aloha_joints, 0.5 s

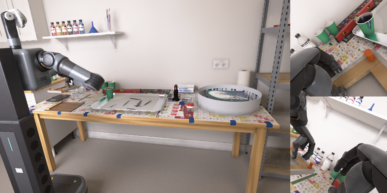R joints -11 65 -28 139 -17 -30 75, 476 -142 276, 49 32 -81, 79 23 57, 33, tips 17 24 123, 26 71 124, 6 75 124, -15 76 121. L joints 30 22 -33 102 25 -77 28, 605 54 196, -5 -7 -100, -94 34 2, 26, tips 15 -31 123, 26 -74 124, 6 -74 124, -13 -42 57. Torso joints 716. Base. Camera -928 -974 603, 93 19 -31, 18 -98 -6
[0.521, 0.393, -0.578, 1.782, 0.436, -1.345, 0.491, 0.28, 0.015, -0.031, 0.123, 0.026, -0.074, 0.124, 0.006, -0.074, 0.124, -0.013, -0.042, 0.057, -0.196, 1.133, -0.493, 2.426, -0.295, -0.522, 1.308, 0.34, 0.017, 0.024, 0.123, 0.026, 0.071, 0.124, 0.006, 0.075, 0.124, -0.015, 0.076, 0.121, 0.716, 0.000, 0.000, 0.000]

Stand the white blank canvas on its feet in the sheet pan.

[0.641, 0.407, -0.442, 1.821, 0.844, -1.473, 0.240, 0.13, 0.024, -0.078, 0.095, 0.024, -0.048, 0.116, 0.006, -0.046, 0.112, -0.013, -0.043, 0.056, -0.413, 0.698, -0.434, 2.347, -0.679, -0.052, 1.187, 0.41, 0.017, 0.019, 0.123, 0.026, 0.075, 0.125, 0.006, 0.074, 0.124, -0.015, 0.075, 0.121, 0.716, 0.000, 0.000, 0.000]
